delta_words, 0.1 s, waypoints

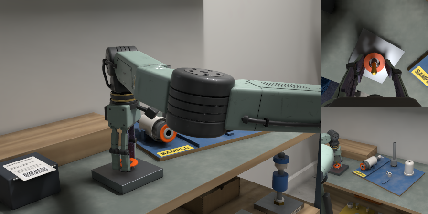R -98 368 888, -2 100 1, 34 0 94, 53. Camera 421, -1 26 97, 100 4 0

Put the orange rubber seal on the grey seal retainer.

R down 2 close 7
